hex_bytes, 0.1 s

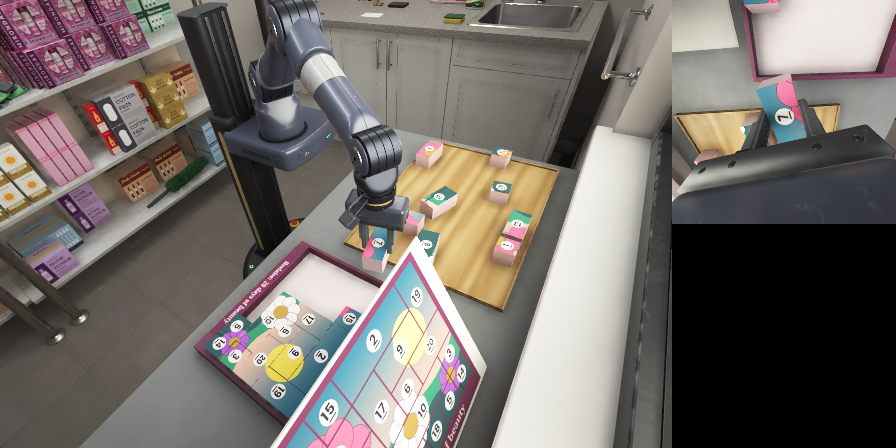R 31 545 497, 0 100 0, -93 0 36, 42. Base. Camera 653, -7 69 72, 99 10 0

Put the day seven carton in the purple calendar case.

91C7CB8168067FC8D9B44800800800
